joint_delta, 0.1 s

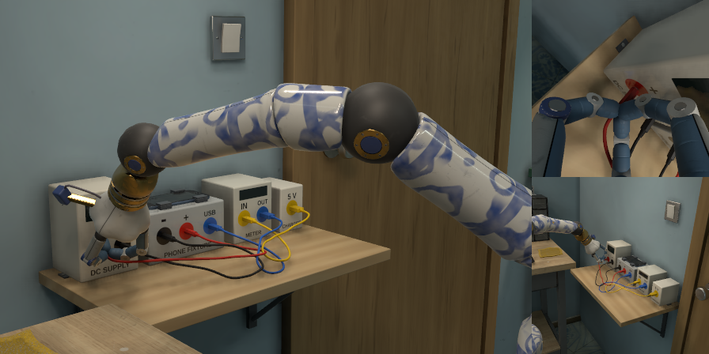R joints -56 48 -37 65 -1 43 105, 677 325 51, 63 -9 -77, 26 -91 32, 0, tips 0 -9 133, 5 3 131, -8 6 134. Torso joints 382. Base. Camera -285 870 398, 72 -67 -20, -68 -73 0

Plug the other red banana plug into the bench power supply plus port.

R517513506475505507493499t500509494i492496494m511492490
